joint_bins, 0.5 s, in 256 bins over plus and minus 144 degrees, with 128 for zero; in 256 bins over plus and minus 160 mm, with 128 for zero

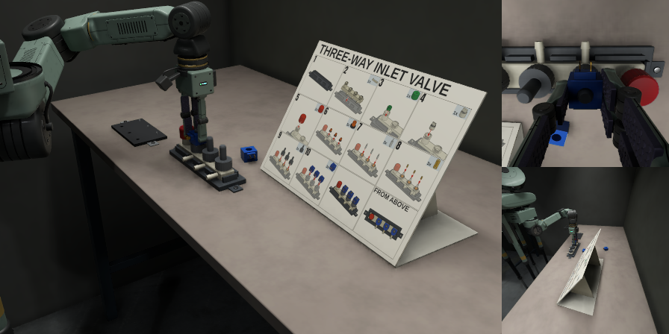R joints -68 101 73 123 71 98 123, 606 32 932, 0 0 -100, 1 100 0, 31. Torso joints 619. Base. Camera 85 -993 1391, 49 76 -44, 83 -55 -2

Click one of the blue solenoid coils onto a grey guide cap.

128 128 128 128 128 128 128 44 129 128 128 128
